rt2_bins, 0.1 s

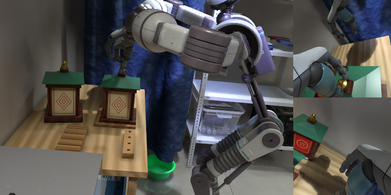R 652 69 1061, 0 0 -100, 95 32 0, 52, tips 21 22 153, 30 94 155, 6 94 154. L 540 275 1056, 2 -1 -100, -81 58 -2, 0, tips 6 -43 154, 37 -73 155, 9 -55 88. Base. Camera 80 1474 1410, 25 -90 -35, -95 -30 10

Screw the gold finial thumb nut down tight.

0 128 128 128 128 128 128 143 128 128 128 128 128 128 128 128 128 128 128 128 128 128 128 255 126 129 128 130 127 128 128 128 128 128 128 128
